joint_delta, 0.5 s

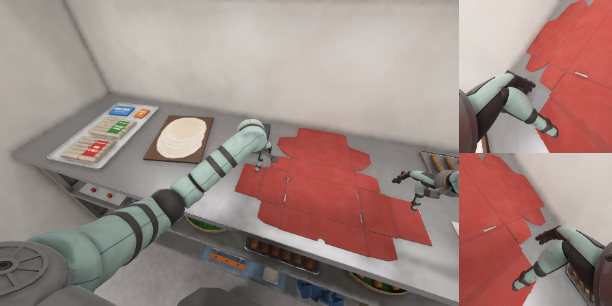R joints 37 46 -13 76 73 -80 21, 585 -371 932, -3 -1 -100, 98 21 -4, 81, tips 13 -10 103, 18 89 104, 3 90 105. L joints 47 12 -23 80 45 -95 51, 587 73 931, -3 1 -100, -98 21 4, 81, tips 13 10 103, 18 -89 104, 3 -90 105. Torso joints 308. Base. Head 19 41. Camera 106 26 1440, 67 25 -70, 32 -95 -2

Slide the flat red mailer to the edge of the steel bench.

R473460487436447597428500t500500500 L473507444439447626480500t500500500 B500500500 E499500
